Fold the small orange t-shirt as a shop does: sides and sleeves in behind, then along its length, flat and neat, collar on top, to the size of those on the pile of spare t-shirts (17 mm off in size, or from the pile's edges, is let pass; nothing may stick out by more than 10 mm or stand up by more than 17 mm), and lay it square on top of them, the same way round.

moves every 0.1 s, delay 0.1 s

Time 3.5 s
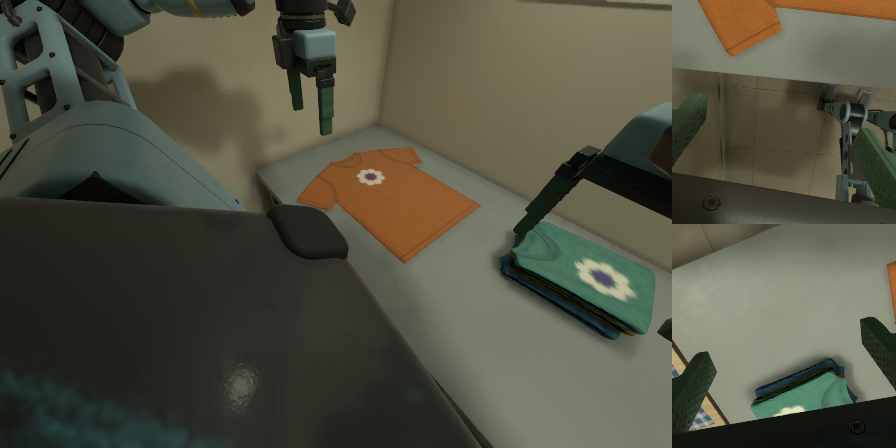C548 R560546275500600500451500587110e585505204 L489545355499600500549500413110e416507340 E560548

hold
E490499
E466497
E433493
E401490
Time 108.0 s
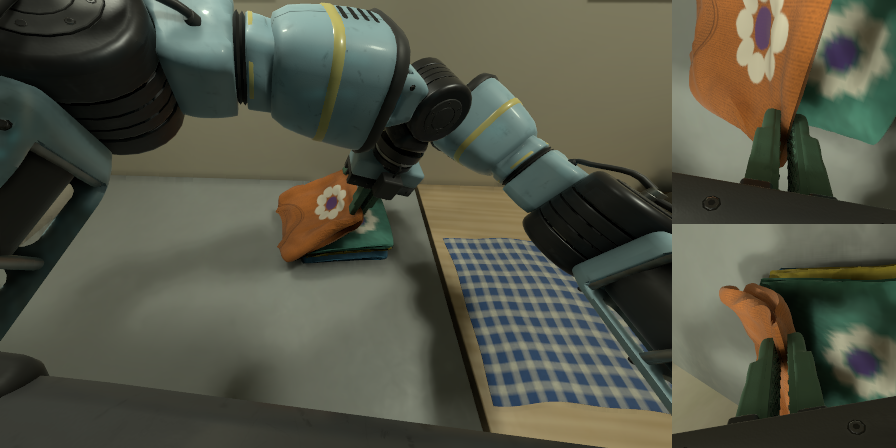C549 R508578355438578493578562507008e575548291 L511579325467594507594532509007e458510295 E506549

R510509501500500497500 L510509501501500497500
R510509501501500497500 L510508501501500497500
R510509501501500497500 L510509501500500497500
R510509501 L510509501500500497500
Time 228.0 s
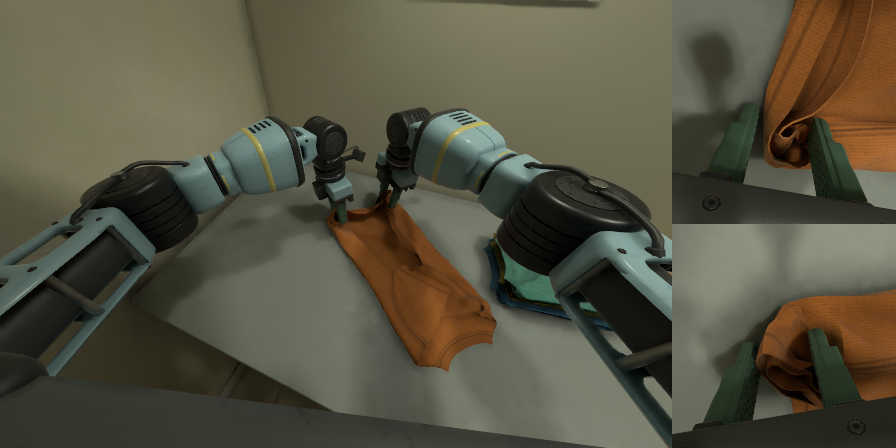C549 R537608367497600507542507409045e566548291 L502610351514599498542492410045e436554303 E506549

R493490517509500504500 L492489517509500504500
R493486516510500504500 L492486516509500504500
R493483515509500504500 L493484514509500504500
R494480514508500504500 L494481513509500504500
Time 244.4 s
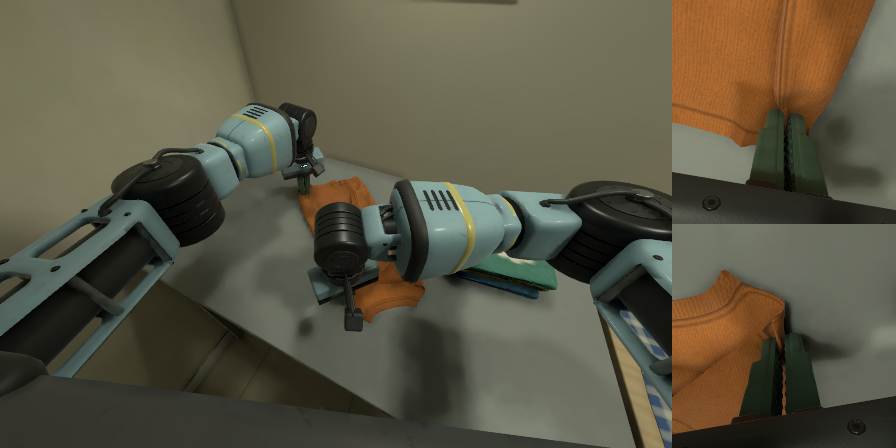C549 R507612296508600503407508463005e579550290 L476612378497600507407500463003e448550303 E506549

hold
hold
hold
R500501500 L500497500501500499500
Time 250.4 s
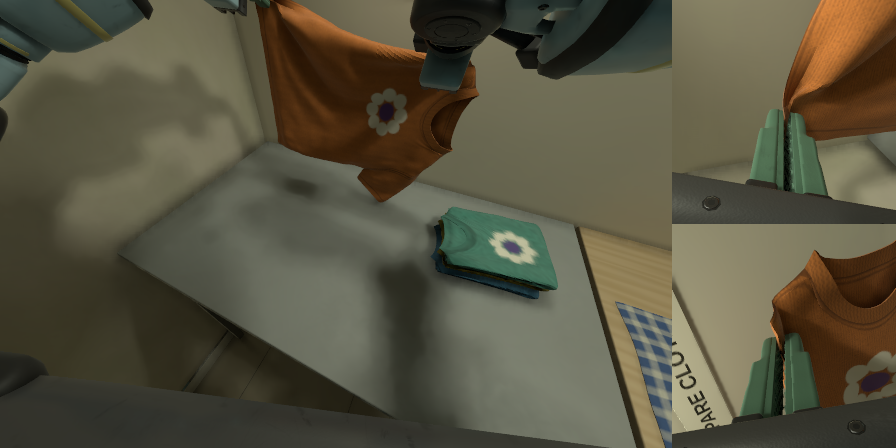C549 R547524355539545580481589459004e593499274 L468510393525545586481589459003e408519295 E506549

hold
hold
hold
hold
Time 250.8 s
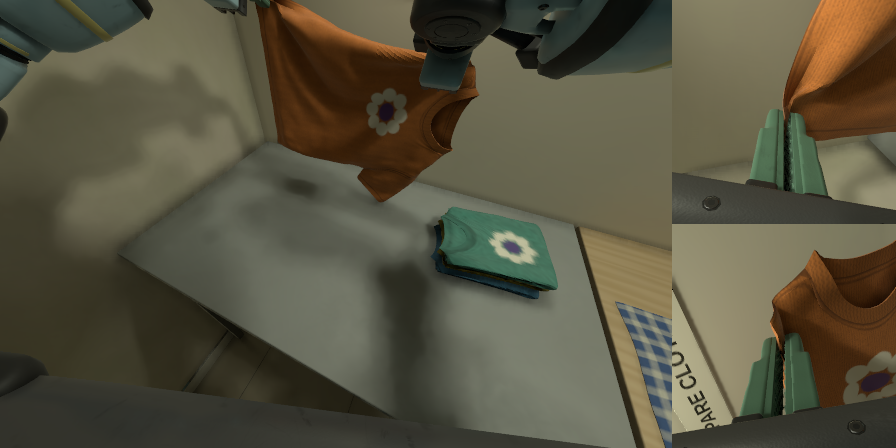C549 R547524355539545580481589459004e593499274 L468510393525545586481589459003e408519295 E506549

hold
hold
hold
hold
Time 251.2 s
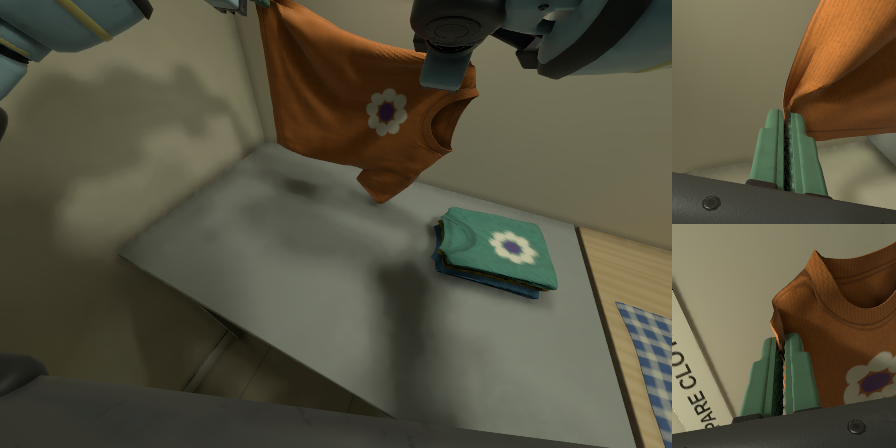C549 R547524355539545580481589459004e593499274 L468510393525545586481589459003e408519295 E506549

R501500497 L500500497
R503500493499500501500 L501501494
R504500488 L502502489499500501500
R505502485499500501500 L503504486
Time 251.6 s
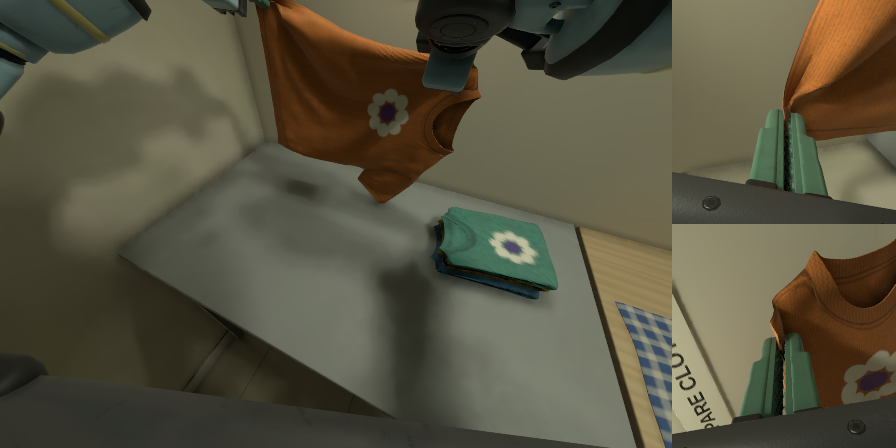C549 R548524353538546580480589458004e594499274 L468510391525545586480589459003e407519295 E506549

R505504482498500500500 L503505483498500501500
R505505480497500501500 L503507481497500501500
R503506479497501501500 L501507479497500501500
R501506479497501501500 L500508479497500501500
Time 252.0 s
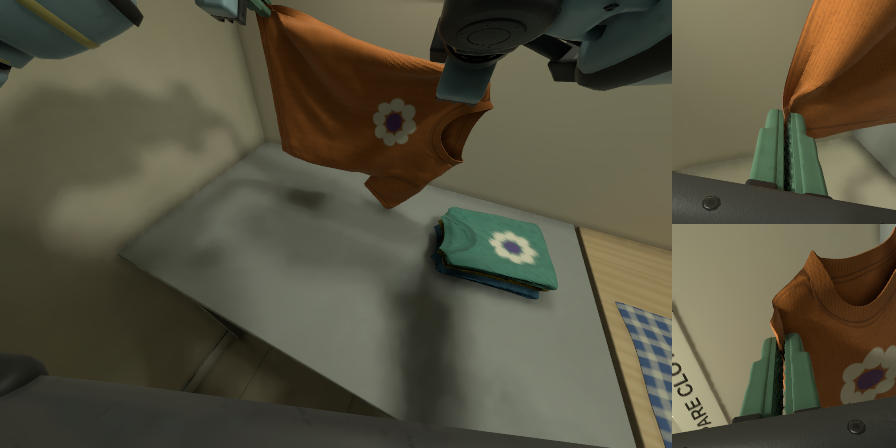C549 R550525346538548579479587456004e599499271 L470512385524548584479588456003e404519294 E506549

R499508479496500502500e506497494 L498510480497500502500
R499510479496500502500 L498511480496500502500
R499512479496500502500 L498512479496500502500
R497514479495500502500 L497513480496500502500
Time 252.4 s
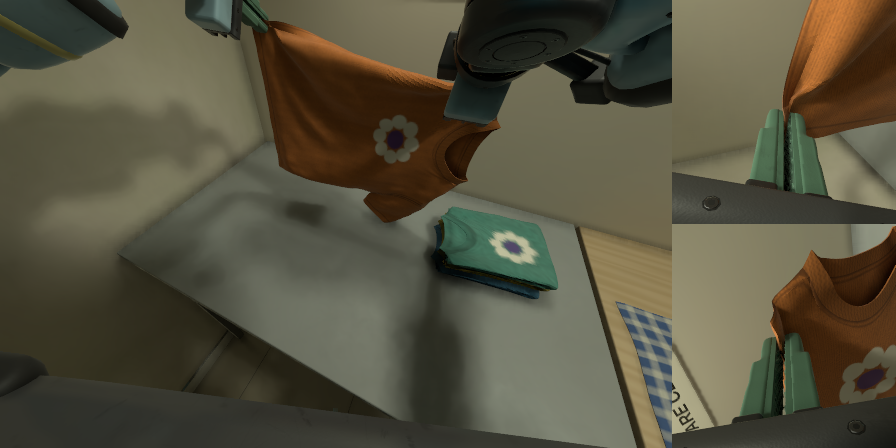C549 R550529337537553576477585452004e602498269 L469516376523552582477585452003e399520292 E506549

R496515480495500502500 L496515481495500503500
R495515481495500502500 L494515481495500503500e490500494
R495516482495500502500 L494515482495500502500e491498494
R494515483495501502500 L493514483495500502500
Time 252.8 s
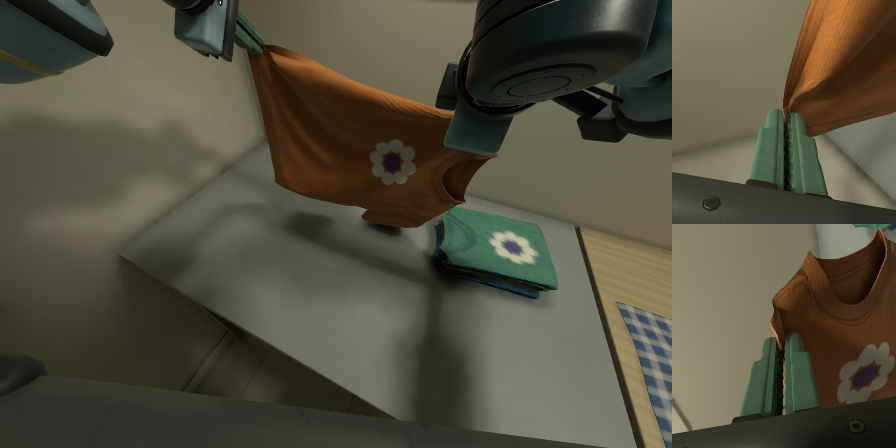C549 R548535328535559573474580446004e603500269 L468522367521558579474581447003e395521290 E506549

R493515483495501502500 L493514483494500502500
R492516483496500502500 L492515484494500503500
R493516484496500502500 L493516484495500503500
R493516484496500502500e497500502 L493517484495500503500
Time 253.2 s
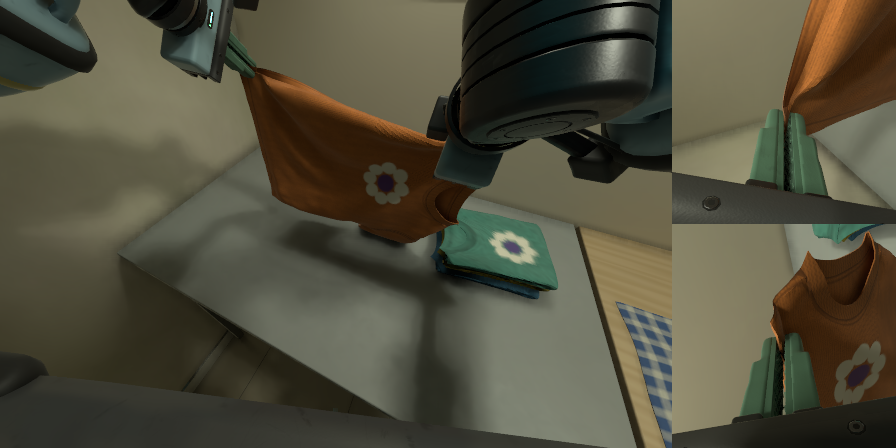C549 R545543320533566568472575441004e603501270 L464530358518566573471575440003e391522287 E506549

R493516484496500502500 L493517485494500503500
R493517484496500502500 L493517485494500503500
R493517485496500502500 L493517485494500503500
R493517485496500502500 L493517485494500503500
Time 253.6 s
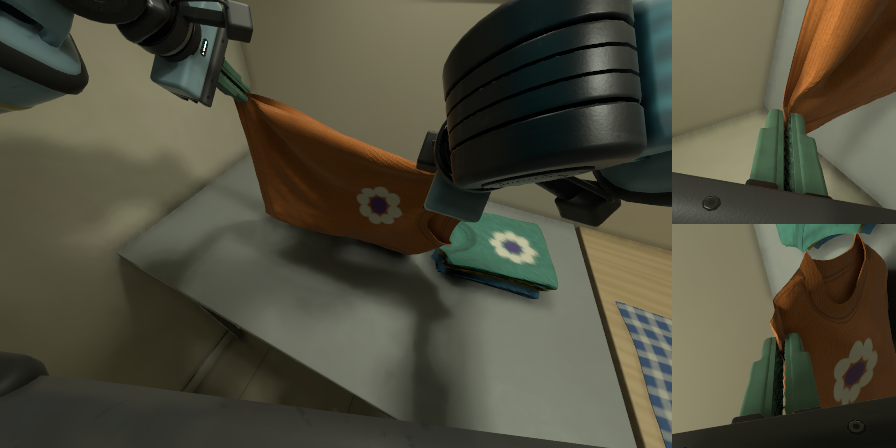C549 R542550313531570564469571437004e601502272 L461537351516572567468568434003e387524285 E506549

R493517485496500502500 L493517486494500503500
R494517486496500501500 L493517486494500503500
R494515488496500501500 L494515488495500502500
R495513491497500501500 L495513491495500502500
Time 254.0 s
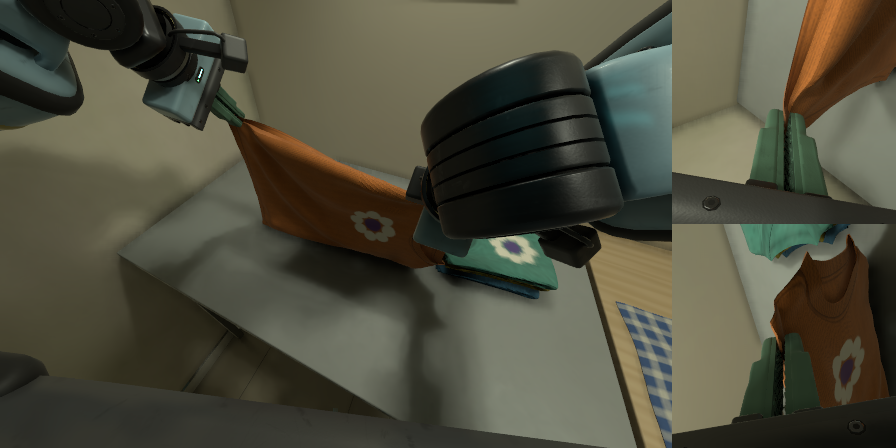C549 R539557306529574560468567433004e599505274 L458544345513578561465561429003e385526284 E506549

R497510493498500501500 L497510493496500502500
R498507495 L498507495
R499503497499500501500 L499503497499500501500
R499501499
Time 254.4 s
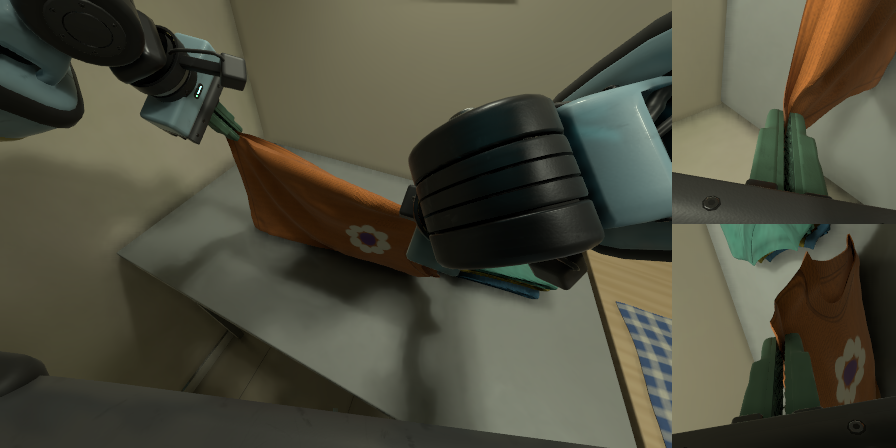C549 R537561304528576558467565431004e598507276 L457548342511581557464557426003e383527283 E506549

L500500500
hold
hold
hold
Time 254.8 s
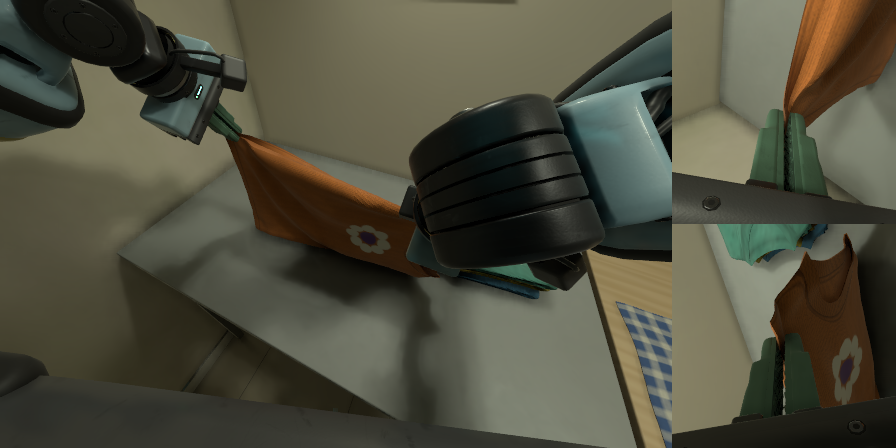C549 R537561304528577558467564431004e598507276 L457548342511582557464556426003e383527283 E506549

hold
hold
hold
hold
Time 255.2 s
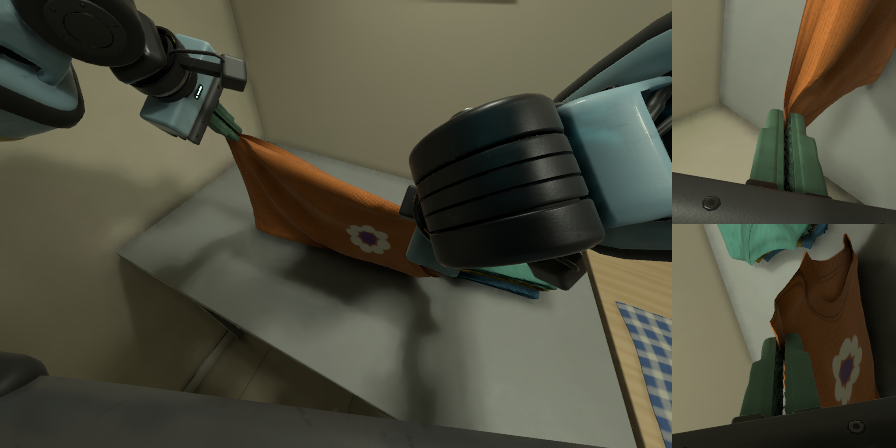C549 R537561304528577558467564431004e598507276 L457548342511582557464556426003e383527283 E506549

hold
hold
hold
hold
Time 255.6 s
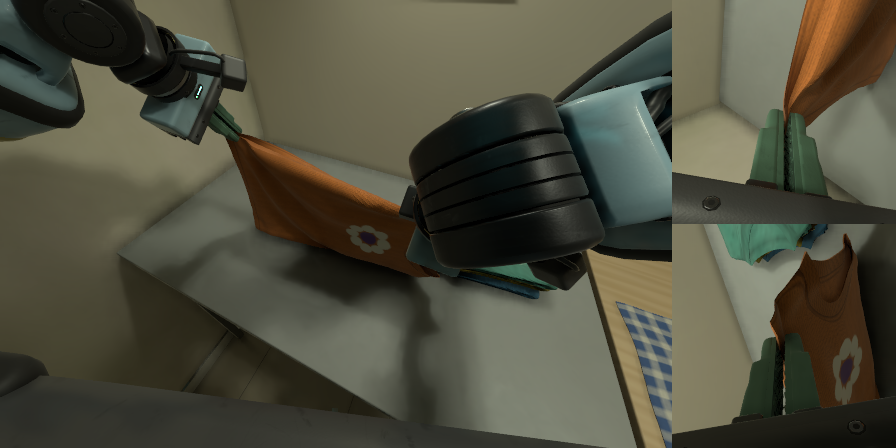C549 R537561304528577558467564431004e598507276 L457548342511582557464556426003e383527283 E506549

hold
hold
hold
hold
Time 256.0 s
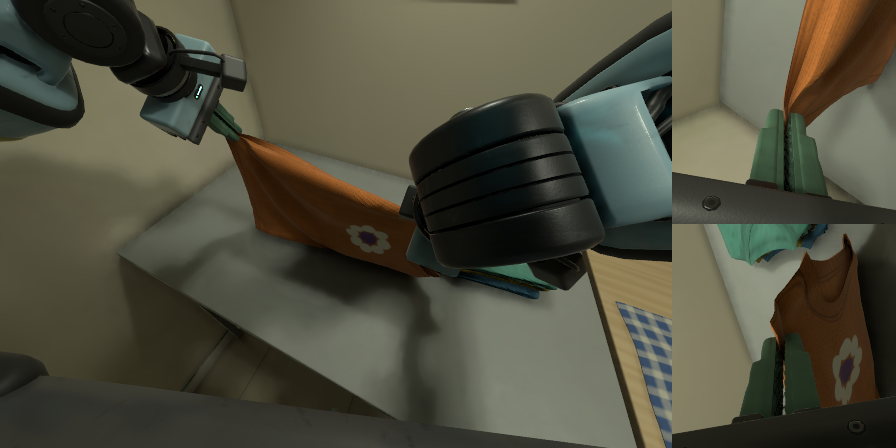C549 R537561304528577558467564431004e598507276 L457548342511582557464556426003e383527283 E506549

R500503499499499500500 L498502496498498500500
R500506499497497501500 L496505492496497501500
R499509498495495502500 L495508487495496502500e500497499
R499511498493495503500 L494510483494495503500e501495499
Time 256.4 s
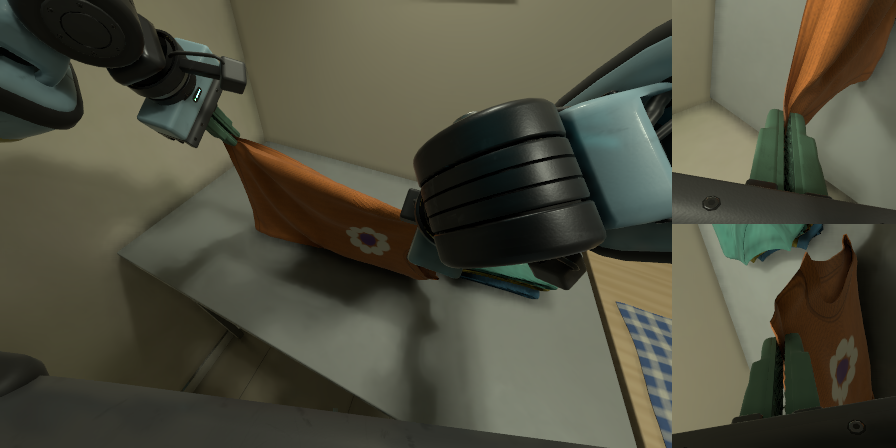C549 R537563303525579556468562428004e599508276 L456550340508584554466553423003e383527283 E506549

R499512498492495503500 L493511482493495504500
R499513498492496503500 L493513483492496504500
R499513498492497504500 L493514483491497503500
R499513498491499504500 L493514483491498503500
